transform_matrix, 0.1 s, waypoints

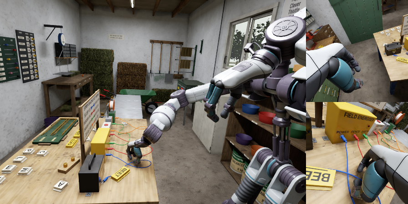R 726 -155 16, 8 6 -100, 55 -84 0, 11, tips 24 36 133, 26 80 135, 9 54 93. L 476 291 488, 5 -18 -98, -96 -26 0, 23, tips 21 -36 153, 30 -80 155, 6 -80 154. Base. Camera 729 751 643, -11 -96 -26, -99 10 6
right matrix: 0.831 0.550 0.081 0.726 0.547 -0.835 0.056 -0.155 0.098 -0.002 -0.995 0.016; gripper: 0.011; thumb: 0.024 0.036 0.133; index: 0.026 0.080 0.135; middle: 0.009 0.054 0.093
left matrix: 0.259 -0.965 0.047 0.476 -0.948 -0.263 -0.178 0.291 0.184 0.001 -0.983 0.488; gripper: 0.023; thumb: 0.021 -0.036 0.153; index: 0.030 -0.080 0.155; middle: 0.006 -0.080 0.154
base: 0.000 0.000 0.000

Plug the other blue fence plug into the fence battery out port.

right matrix: 0.831 0.549 0.088 0.726 0.546 -0.836 0.057 -0.155 0.104 0.001 -0.995 -0.001; index: 0.026 0.081 0.135; middle: 0.008 0.054 0.092
left matrix: 0.248 -0.968 0.047 0.475 -0.952 -0.252 -0.175 0.291 0.181 -0.001 -0.983 0.489; gripper: 0.024; thumb: 0.022 -0.036 0.153
